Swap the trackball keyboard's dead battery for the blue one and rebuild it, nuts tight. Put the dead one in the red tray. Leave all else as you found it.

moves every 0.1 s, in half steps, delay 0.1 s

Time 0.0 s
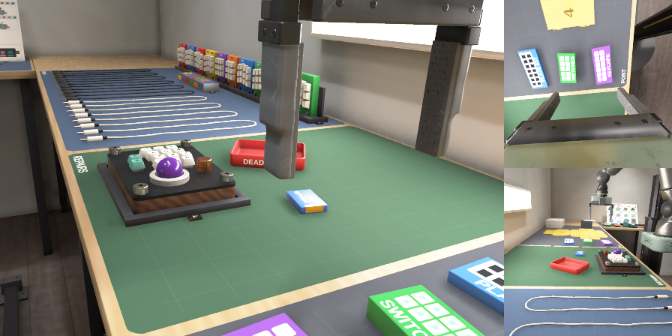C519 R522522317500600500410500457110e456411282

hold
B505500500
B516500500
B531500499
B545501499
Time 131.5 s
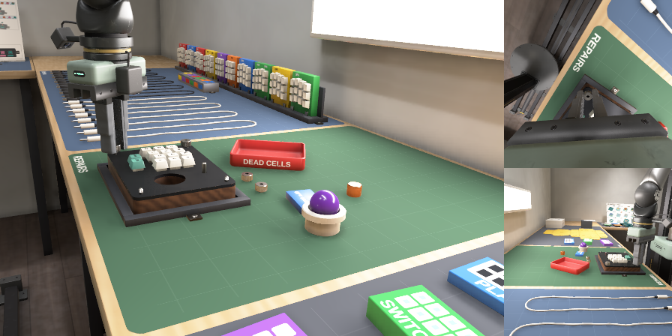C519 R454550406500600500519500598015e431422352

R500500500500384500500e537502484
R500500500500384500500
R500500500500384500500
R500500500500386500500
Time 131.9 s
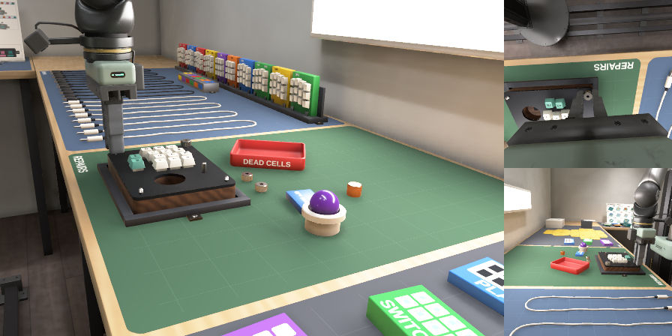C519 R454550406500600500434500576015e439423349

R500500500500386500500
R500500500500384500500e539508483
R500500500500384500500
R500500500500384500500
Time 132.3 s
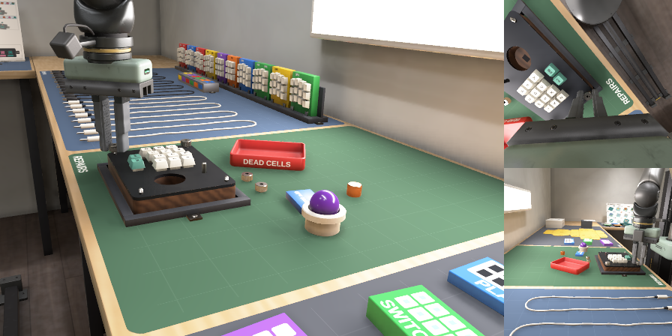C519 R454550406500600500400500496015e447424346

R500500500500384500500
R500500500500384500500e543514483
R500500500500384500500
R502500499500384500500
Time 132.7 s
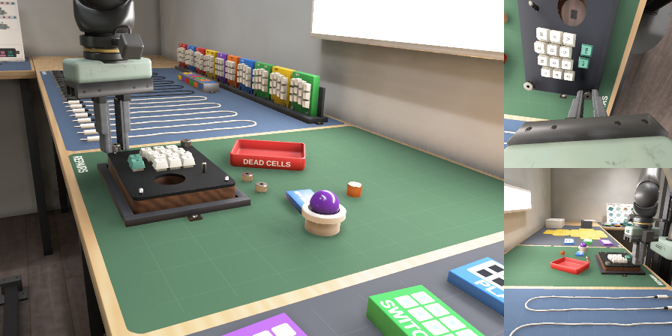C519 R454550406500600500441500419015e456427342

R501500502500384500500
R501500502500384500500e543524483
R501500502502386499500
R501500502502386499500e545528482
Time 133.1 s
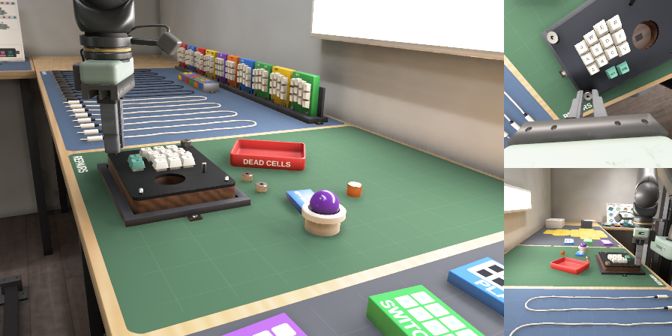C519 R454550406500600499527500404015e465432339

R501500502500384500500
R501500502500392500500
R501494502502434499500
R501492502
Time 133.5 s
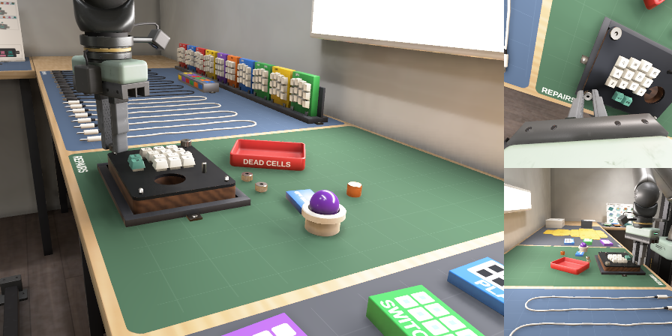C519 R454550406500600500588500453015e473438335

R500494500500498500500
hold
hold
hold
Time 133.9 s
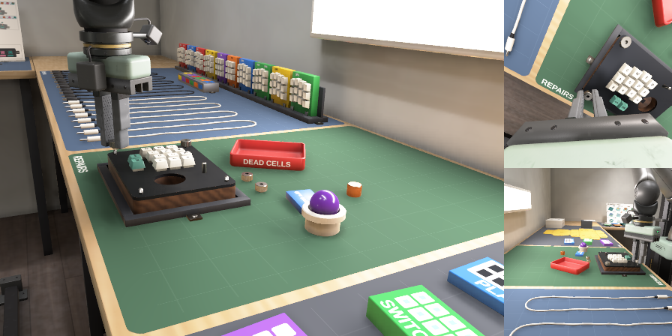C519 R454549406500600500590500457015e473437335

R500492500500542500500
R499484503500582500500
R492484514500594500500e463474516
R485490527500596500500e465484528
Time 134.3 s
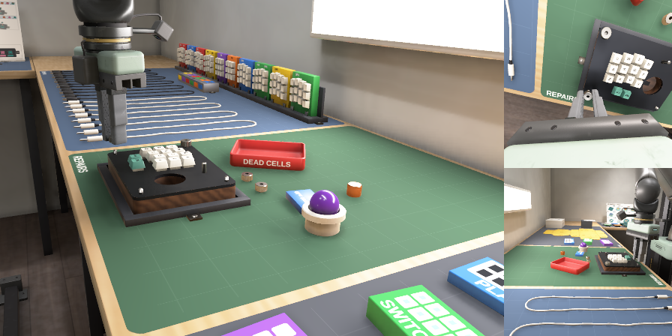C519 R453546408500600500558500419015e467433337

R480496538500596500500
R474504544500596500500
R478518542500596500500
R482532533500596500500
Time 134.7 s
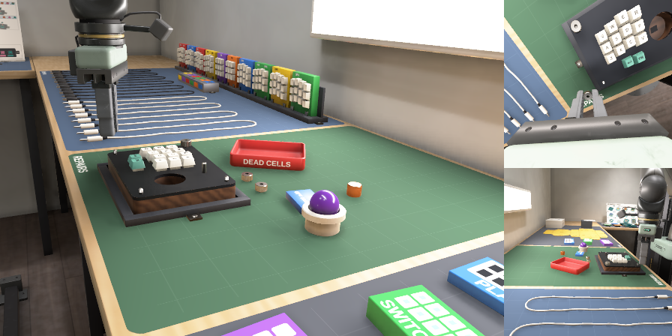C519 R449547417500600500488500401015e458432347

R489542517501596502500
R497544506502596499500e477508533
R500532500502596499500e475504525
R500520500500598500500
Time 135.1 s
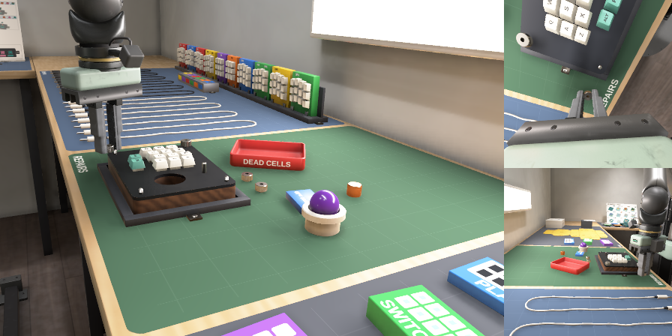C519 R447556419500600500424500435015e452433355

R499512498500598500500
R500508500500588500500
R500502500500554500500
hold
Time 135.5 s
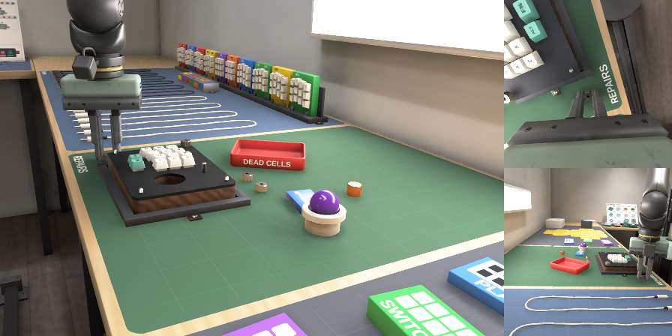C519 R447558419500600500400500491015e445432358

hold
R500500500500500500500
hold
R500500500501500502512
hold
R499500498500500500500
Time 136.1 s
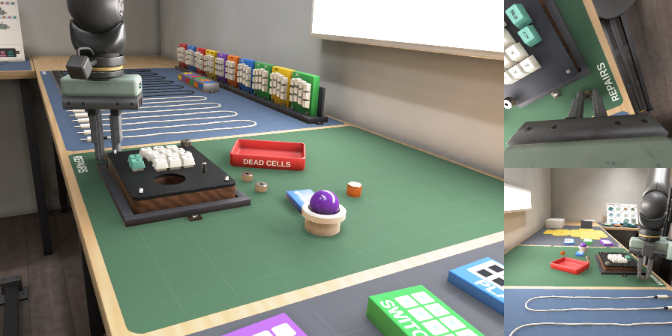C519 R447558419500600500400500492027e446432358

hold
R500498500500508500500
R502486499500548500500
R502470499500588500500
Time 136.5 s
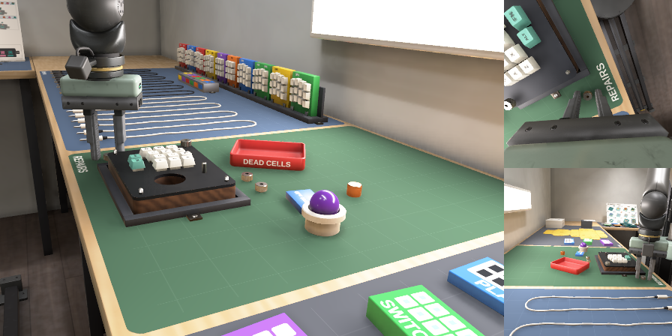C519 R447557419500600500400500500027e443431358

R504458500500598500500
R513454502500596500500e471476484
R528462501500596500500
R545476498500594500500
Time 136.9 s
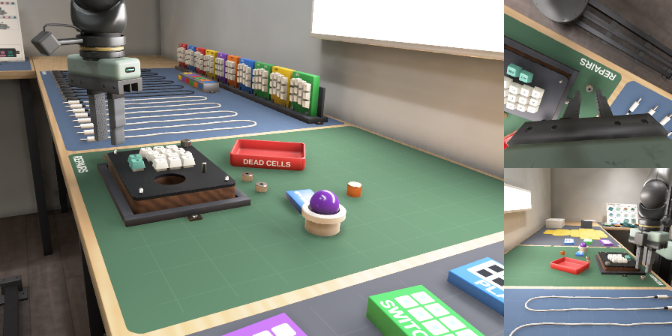C519 R449548419500600501427500568027e436426355

R555488499500592500500
R559496499500594500500
R559500499500594500500
R559502499500594500500
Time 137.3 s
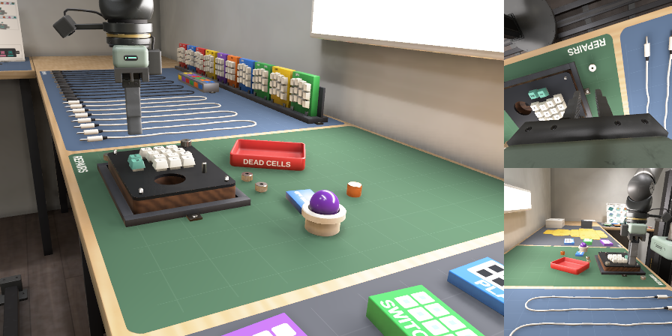C519 R462546419500600500491500600027e435427357

R559502499500594500500e508514514
R559502499500594500500
R550502500500592500500
R537506500500594500500
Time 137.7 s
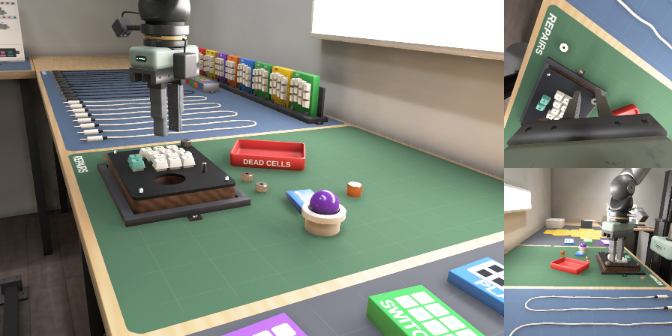C519 R475546419500600500560500580027e436430361

R522514499500600500500
R506522499499606498500
R500520500499608498500e475514525
R498514501502602499500e478510519
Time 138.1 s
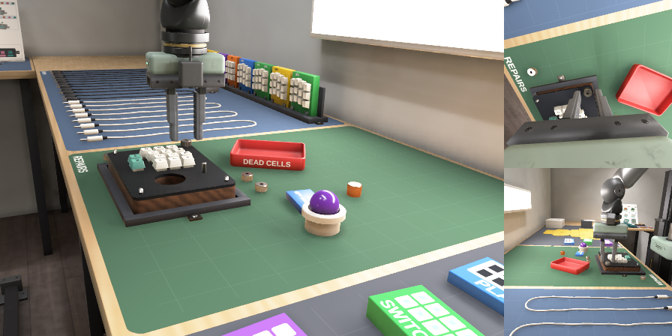C519 R478549419500600499599500514027e432434367

R502508499502564499500
hold
hold
hold
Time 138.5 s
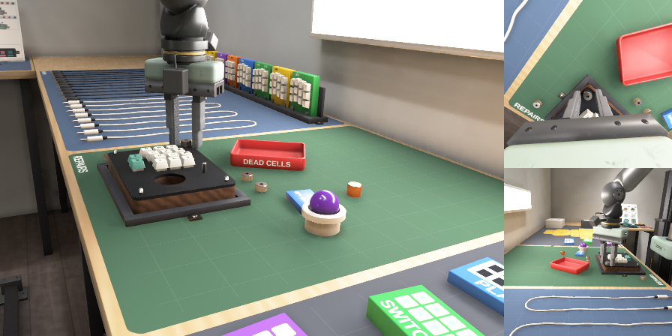C519 R479551419500600500597500475027e430434369

R498500501500450500473
R498500501500400500500
R501498502500384500500
R501498502500384500500
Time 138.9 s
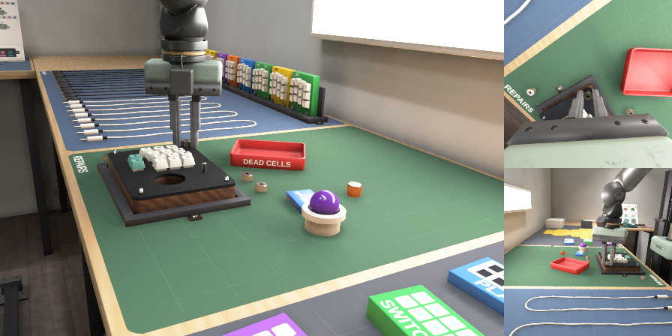C519 R479551419500600500597500524015e434433366

R500498500500384500500e537494477
R500498500500384500500
R498498501500384500500
R498498501500384500500
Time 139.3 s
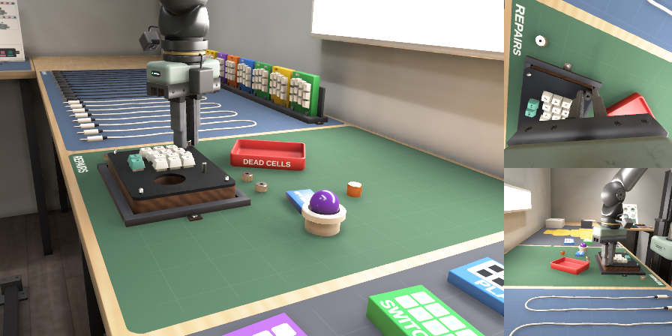C519 R479551419500600500542500591015e442432361

R498498501500384500500e537500477
R498498501500384500500
R500498500498384501500
R500498500498386501500
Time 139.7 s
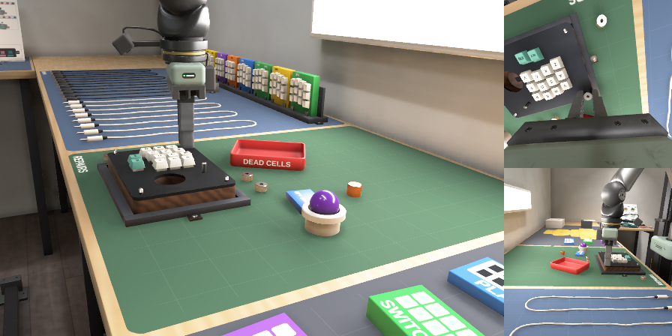C519 R479551419500600500455500589015e450433357

R500498500500384500500
R500498500500384500500e537508477
R500498500500384500500
R500498500500384500500
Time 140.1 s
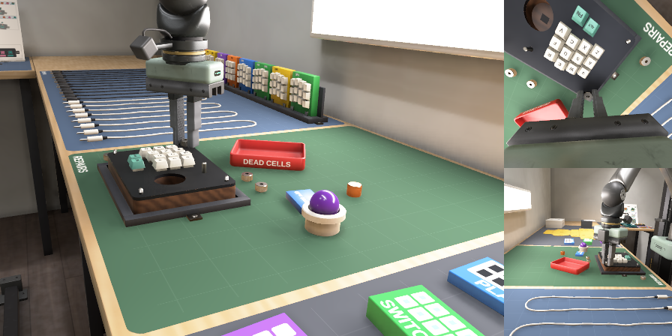C519 R479551419500600500402500520015e458435352

R500498500500384500500
R500498500500384500500e538516479
R500498500499384498500
R500498500499386498500
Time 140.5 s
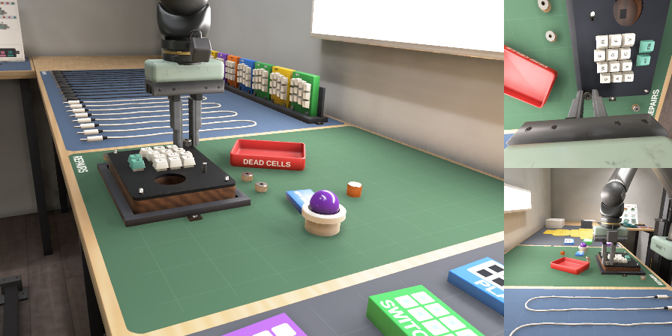C519 R478551419500600500423500436015e465438348

R501496502500386500500
R501498502500384500500e538524479
R501498502500384500500
R501498502500384500500
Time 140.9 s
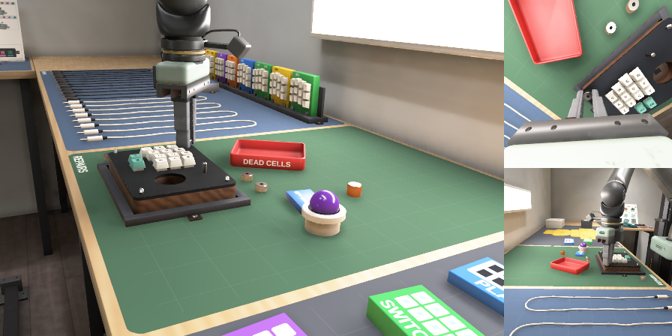C519 R478551419500600500502500400015e473443343

R501496502500384500500
R501496502500392500500e533528482
R501496502500434500500
R502498503500478500500
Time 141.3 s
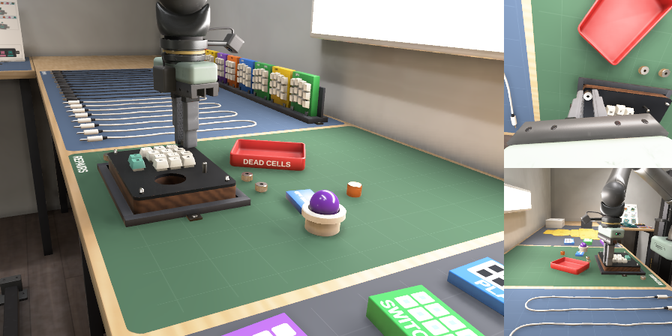C519 R478551419500600500575500433015e479448340

hold
hold
R500500500500500500500
hold
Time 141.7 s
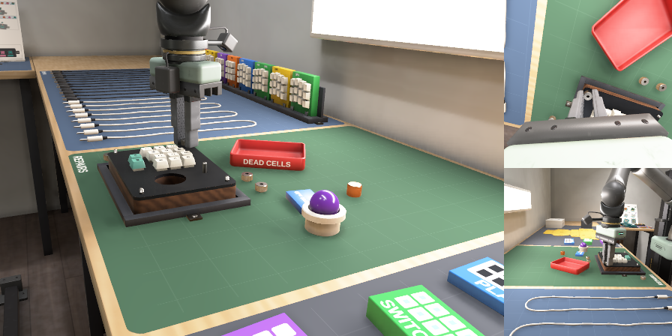C519 R478551419500600500578500437015e480448340

hold
hold
R501500502502552499510
R501498502502600499509
R498498501500614500500
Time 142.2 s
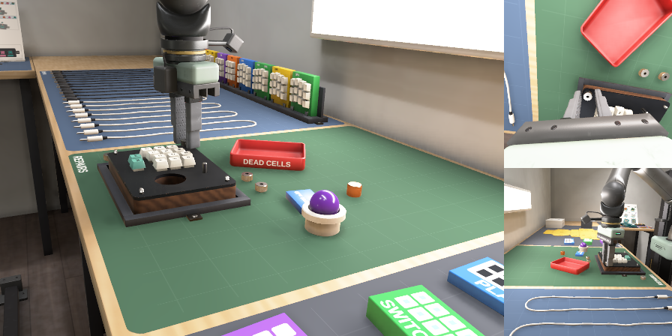C519 R478551419500600500549500413024e476445341

R500500500500614500500e470478517
R500500500500614500500
R500500500501614502500
R498498501501614502500
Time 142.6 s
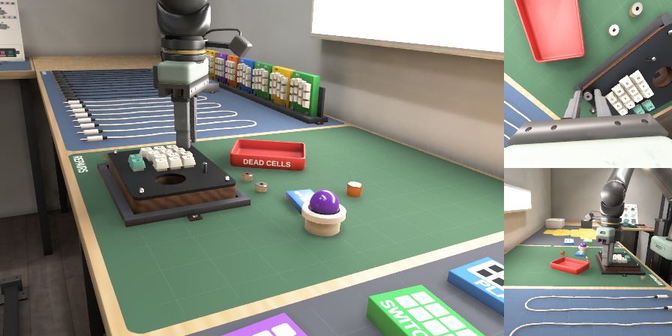C519 R478551419500600500463500407024e469440346

R499500498500614500500
R500500500500614500500
R500500500500614500500e471488518
R500500500500614500500
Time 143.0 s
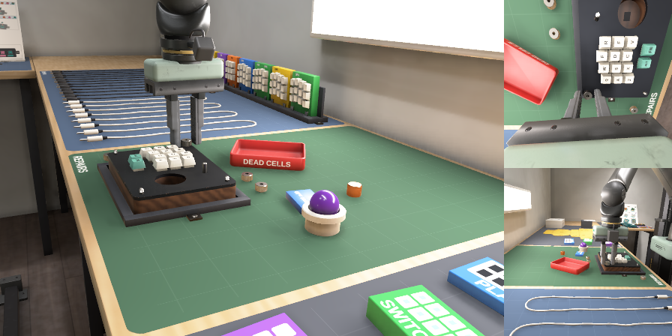C519 R478551419500600500405500470024e461436350

R500500500500614500500
R500500500500614500500
R499500498500614500500
R500500500500614500500
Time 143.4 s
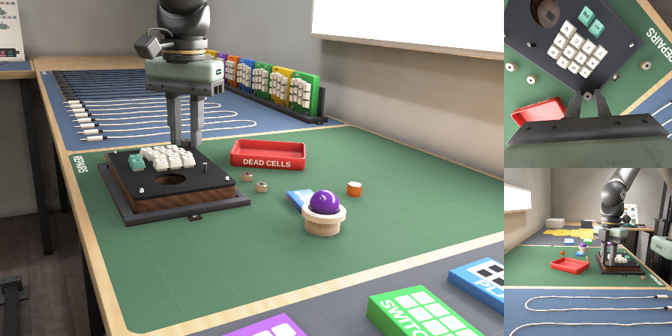C519 R478551419500600500416500554024e453433355

R500500500500614500500e473496517
R500500500501614502500
R500500500500614500500
R500500500500614500500
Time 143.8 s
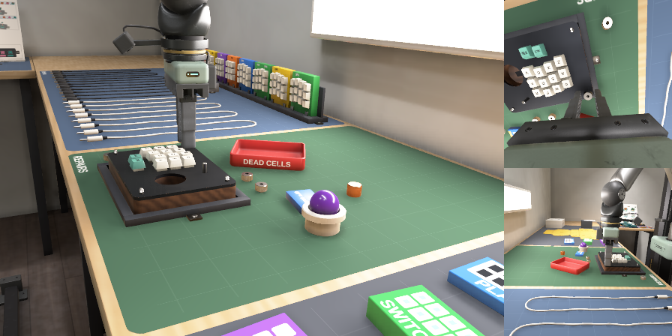C519 R479551419500600500489500599024e446432359

R500500500500614500500
R499500498500614500500
R497502499500614500500e470502517
R500502500500614500500
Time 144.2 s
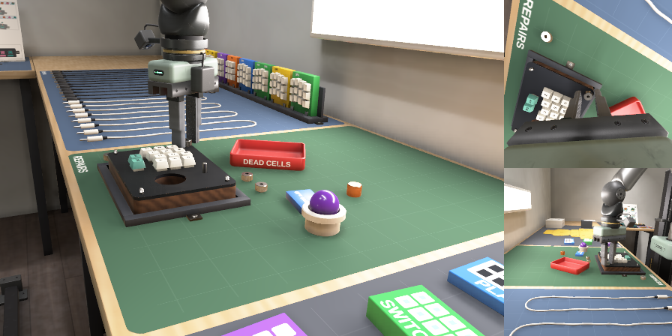C519 R478551419500600500570500571024e438433363

R502500499500614500500
R500500500499612498500
R500500500499604498500
R500500500500566500500
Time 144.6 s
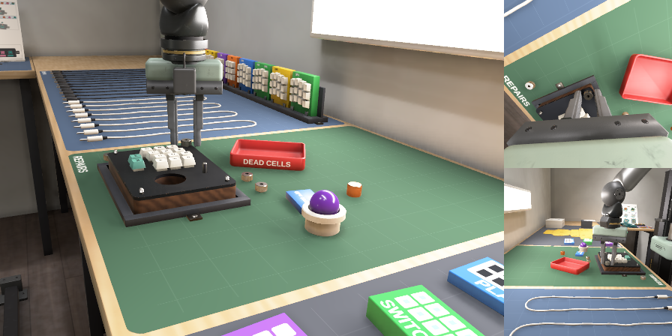C519 R478551419500600500600500494024e430434368

hold
hold
hold
R500500500500450500476e520494487
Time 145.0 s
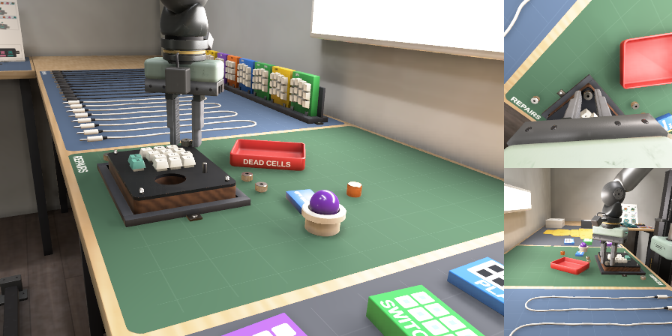C519 R478551419500600500599500484024e430434369

R500500500500400500500
R498498501500384500500
R498498501500384500500
R500498500500384500500
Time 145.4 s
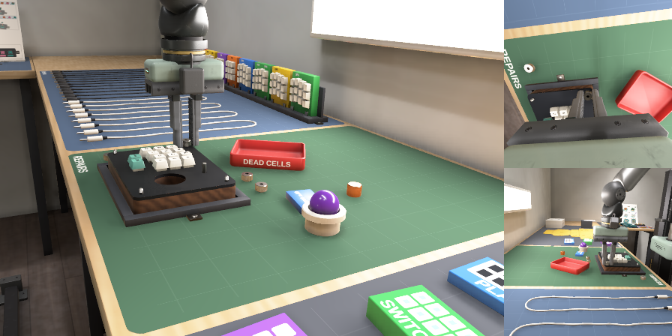C519 R479551419500600500578500562015e437433364

R500498500500384500500e539496476
R498498501500384500500
R498498501501384502500
R498498501498384501500
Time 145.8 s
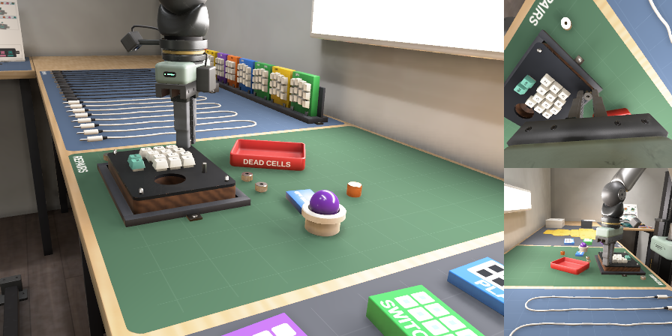C519 R479551419500600500500500600015e445432359

R500498500498384501500
R500498500498384501500e539504476
R500498500498384501500
R500498500500386500500
